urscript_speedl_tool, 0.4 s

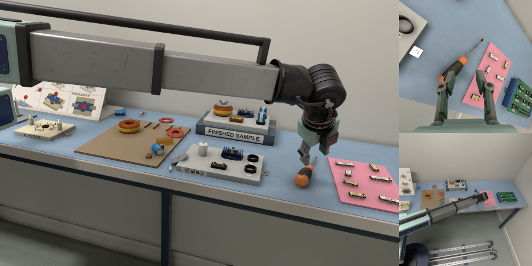R 307 306 649, 29 84 47, 86 -44 25, 45. Base. Camera 388, 2 38 93, 100 -6 0

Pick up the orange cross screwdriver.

speedl(in_tool([-0.029, -0.046, -0.018, -0.40, 0.62, 1.15]), a=5)
rq_move(136)
set_base([0.000, 0.000, 0.000])
